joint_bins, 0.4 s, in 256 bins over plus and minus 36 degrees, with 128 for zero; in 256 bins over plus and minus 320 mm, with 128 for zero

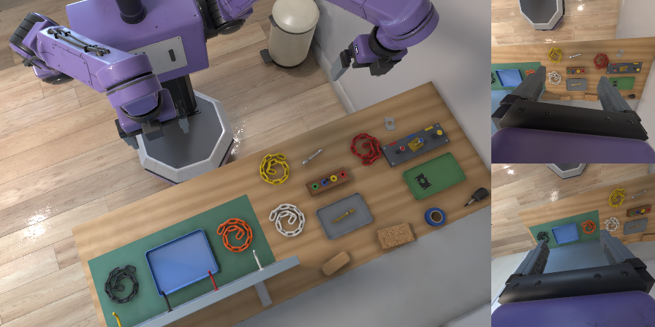R joints 156 -9 38 42 52 -149 95, 454 -21 1292, 0 0 -100, 0 100 0, 94. L joints 160 14 -17 49 61 -156 34, 449 433 1268, -14 -6 -99, 18 98 -8, 94. Torso joints 677. Camera 770 39 1994, -27 11 -96, 34 94 1

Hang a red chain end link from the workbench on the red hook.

128 128 128 129 127 130 127 255 81 177 194 141 32 182 39 255 128
